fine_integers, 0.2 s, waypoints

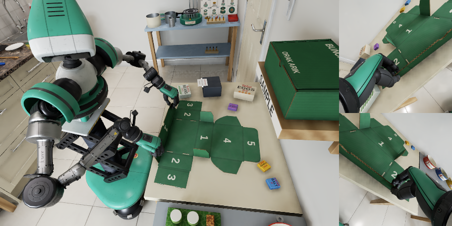R 435 -166 57, 1 0 -100, 100 6 1, 0, tips 15 39 124, 24 53 126, 6 52 124, -10 40 64, -21 39 58. L 447 154 59, 1 1 -100, -99 15 -1, 0, tips 15 -38 124, 23 -52 124, 4 -50 125, -10 -40 64, -21 -39 57. Base. Camera 681 -636 784, -23 69 -69, 97 20 -11
43489,-16579,5742,21527,22754,133,0,1544,3882,12393,2375,5283,12601,578,5192,12392,-959,4041,6426,-2132,3907,5806,44725,15412,5884,-20382,23727,12,0,1462,-3813,12359,2287,-5208,12441,423,-5030,12461,-972,-4010,6351,-2090,-3911,5738,0,0,0

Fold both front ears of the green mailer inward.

45962,-15584,6521,13673,27114,748,0,1827,6471,11234,1975,3583,11801,499,4237,11850,-952,4038,5856,-2073,3989,5350,47209,14340,6717,-12399,27711,-669,0,1803,-6369,11214,2057,-4069,11926,447,-3755,11734,-957,-4097,5698,-2099,-4023,5253,-31,-27,-3
